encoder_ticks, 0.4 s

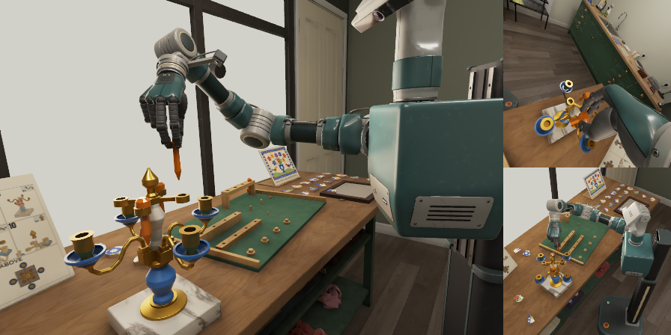R joints 91 21 -53 82 107 -96 -30, 503 35 353, 1 0 -100, -14 99 0, 17, tips 15 31 124, 24 62 125, 6 63 125, -10 42 56, -22 41 51. Torso joints 636. Base. Camera 248 553 399, 19 -96 -19, -98 -18 -4
3088,2290,1449,2986,3265,950,1712,17,15,31,124,24,62,125,6,63,125,-10,42,56,-22,41,51,636,0,0,2048

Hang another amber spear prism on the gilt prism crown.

3107,2215,1424,2985,3287,969,1711,3,16,40,122,23,56,124,6,58,123,-10,43,55,-22,41,51,629,0,0,2048
